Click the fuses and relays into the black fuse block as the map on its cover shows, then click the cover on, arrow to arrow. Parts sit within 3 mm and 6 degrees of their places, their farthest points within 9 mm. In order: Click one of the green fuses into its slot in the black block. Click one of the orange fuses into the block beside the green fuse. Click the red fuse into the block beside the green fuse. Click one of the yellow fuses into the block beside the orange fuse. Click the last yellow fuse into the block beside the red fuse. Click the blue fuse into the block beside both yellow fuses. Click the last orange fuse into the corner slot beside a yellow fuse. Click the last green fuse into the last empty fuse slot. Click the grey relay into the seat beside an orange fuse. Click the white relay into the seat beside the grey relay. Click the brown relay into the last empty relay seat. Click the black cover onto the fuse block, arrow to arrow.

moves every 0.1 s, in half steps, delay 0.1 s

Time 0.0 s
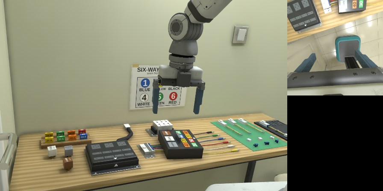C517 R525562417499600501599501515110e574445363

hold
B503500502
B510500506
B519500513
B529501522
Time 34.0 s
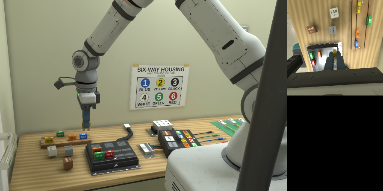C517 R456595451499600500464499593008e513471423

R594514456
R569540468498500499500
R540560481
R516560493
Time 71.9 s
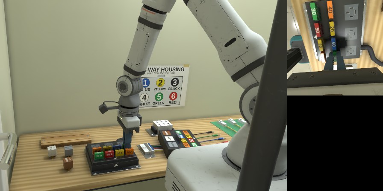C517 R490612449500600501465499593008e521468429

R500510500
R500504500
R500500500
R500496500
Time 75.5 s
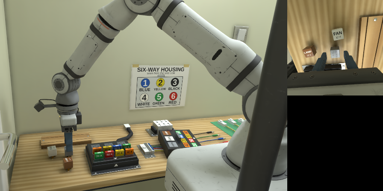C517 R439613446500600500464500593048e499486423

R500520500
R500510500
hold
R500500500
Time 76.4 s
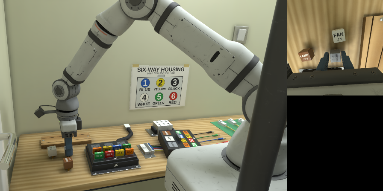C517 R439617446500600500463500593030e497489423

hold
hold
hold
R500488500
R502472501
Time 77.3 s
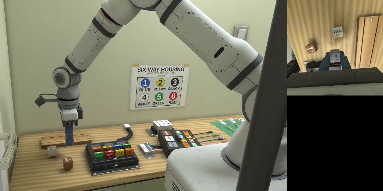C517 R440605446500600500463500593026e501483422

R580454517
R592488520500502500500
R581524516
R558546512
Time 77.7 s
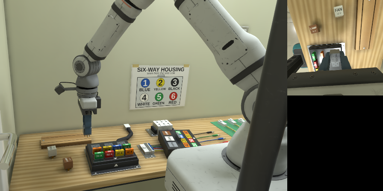C517 R457598450499600500464499593026e513471422

R528548507
R510536503500500500500
R502518501
hold
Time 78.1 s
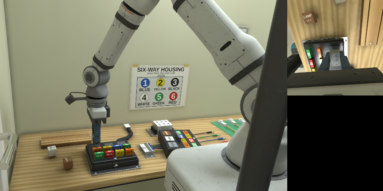C517 R462607451499600500464499593026e512473425

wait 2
R498502499
R498506499
R498508499
R500508500
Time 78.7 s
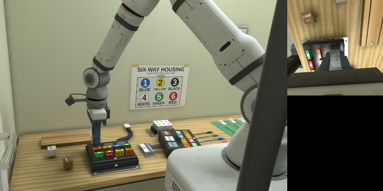C517 R462608451499600500464499593026e511474426

R500510500
R500514500
R500518500
R500524500
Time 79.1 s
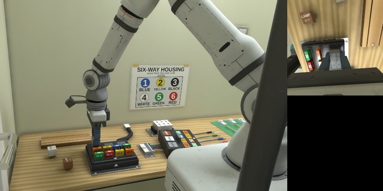C517 R462609451499600501464499593026e510475426

R500528500
R500532500
R500534500
R500536500
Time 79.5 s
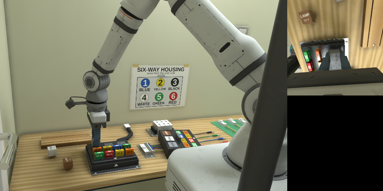C517 R462610451499600501464499593026e510476427

R500532500
R500528500
R500522500
R500512500
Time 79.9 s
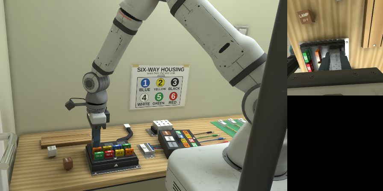C517 R462611451500600501464499593026e509476427

R500504500
R500498500
R500496500
hold
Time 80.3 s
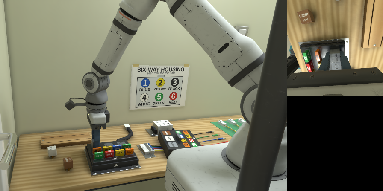C517 R462611451500600501464499593026e510476426

hold
R500498500499500502512
hold
R500500500
hold
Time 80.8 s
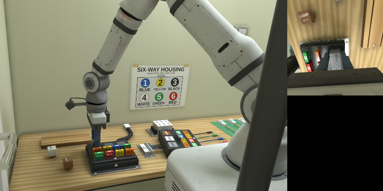C517 R462611451499600501464499593037e510476427

hold
hold
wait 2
R501486498
R498468499
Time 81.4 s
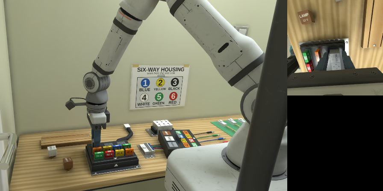C517 R462611451499600500464499593038e510475426

R481450496
R460444494500498500510
R427460487501494498500
R401482481501490498500
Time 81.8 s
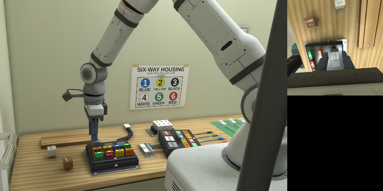C517 R457601450499600500464499593038e511473423

R388500478498490499500
R388506478498490499500
R401522481500490500500
R418538483500492500500
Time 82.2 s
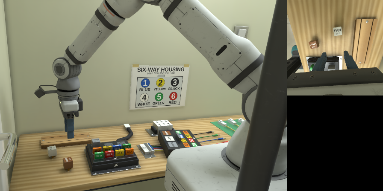C517 R437601446500600500458500591048e503481421

R450544490500494500500
R479536497
R497520498
hold
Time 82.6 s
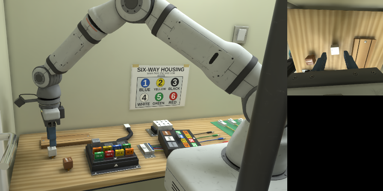C517 R425608444501600500454500589048e494492420

hold
R502500501
hold
hold
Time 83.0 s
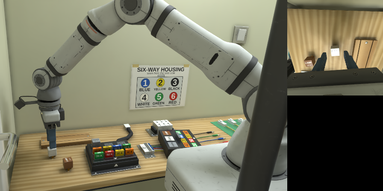C517 R425609443500600500454500589048e494492420

R500506500
R500514500
R500528500
R500536500500498500500
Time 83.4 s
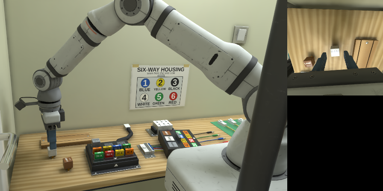C517 R425611444500600500454500589048e493494421

R500534500
R500522500
R500510500
hold
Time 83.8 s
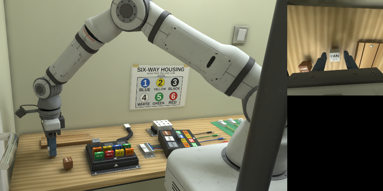C517 R425617444501600500453500588048e492497421

R500500500
R501500498500500500460
R501500498500500500460
R500500500500500500460
R500500500500500500462
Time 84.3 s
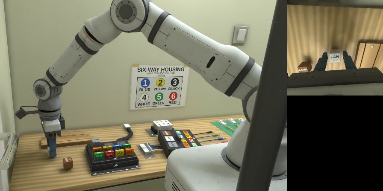C517 R425617443500600500453500588038e491497421

hold
hold
hold
hold
R500486500
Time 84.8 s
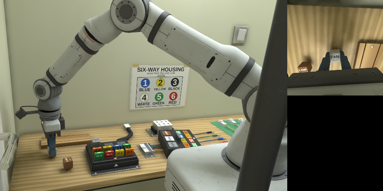C517 R425618443500600500453500588026e491497421

R500468500500502500500
R502442501499510502500
R508424502500522500500
R522420506500542500500
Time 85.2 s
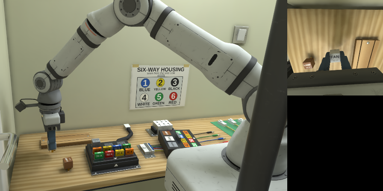C517 R426607444500600500460500591026e495490420

R536430506500560500500
R553450512500568500500
R565468516501570498500
R574486519501570498500
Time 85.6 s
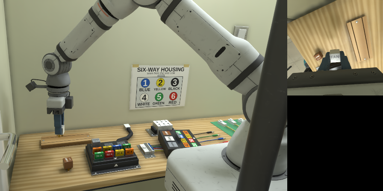C517 R434597445500600500497500600026e502481420

R575494517500570500500
R577498518500570500500
R577498518500568500500
R577500518501568498500
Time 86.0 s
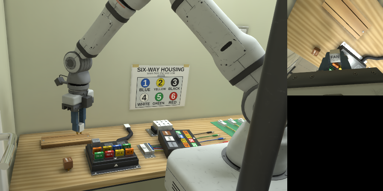C517 R451595450499600500551500586026e512471422

R576500515500570500500
R575504517500570500500
R574512516500566500500
R563534515499554497500
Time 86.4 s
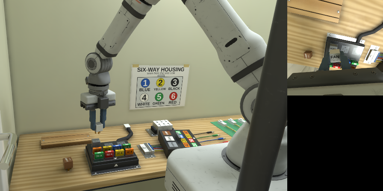C517 R467597454499600500586501552026e520466424

R549554511499538497500
R527554506500520500500
R510540503
R500520500
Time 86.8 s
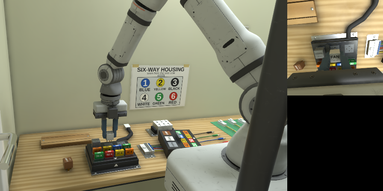C517 R474606455499600500594501535026e518469428

R498506499
hold
hold
hold
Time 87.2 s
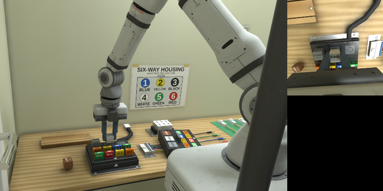C517 R473607455499600500593501535026e517470429

R500502500
R500506500
R499508502
R499510502
R500512500
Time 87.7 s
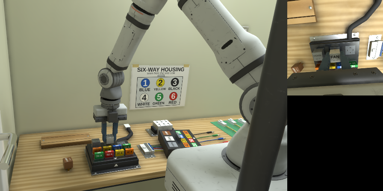C517 R473608455499600500593501536026e517471429

R500512500
R500518500
R500522500
R500526500
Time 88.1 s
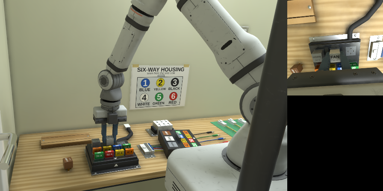C517 R473610455499600500593501536026e516472430

R500532500
R500534500
R500532500499500497500
hold
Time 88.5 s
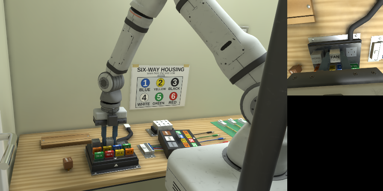C517 R473611455499600500593501536026e515473431

hold
R500520500
R500512500
R500504500
